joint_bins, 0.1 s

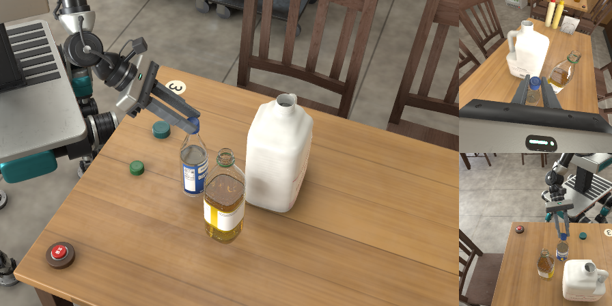R joints -45 50 -30 103 -61 -47 -131, 587 367 240, 41 67 -62, 86 -52 0, 31. Torso joints 276. Camera 1453 68 1205, -59 27 -76, 39 92 2

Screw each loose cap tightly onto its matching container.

120 126 126 132 146 140 126 0 128
